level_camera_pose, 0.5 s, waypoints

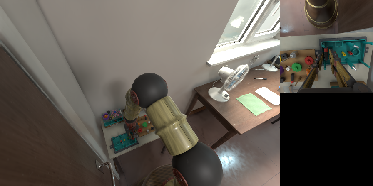R -55 928 392, 1 100 -1, -92 0 -39, 23. Camera 976, 0 74 67, 100 0 0
R486732348501600499408500461023

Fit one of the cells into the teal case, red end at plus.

R486730348501600499408500461000
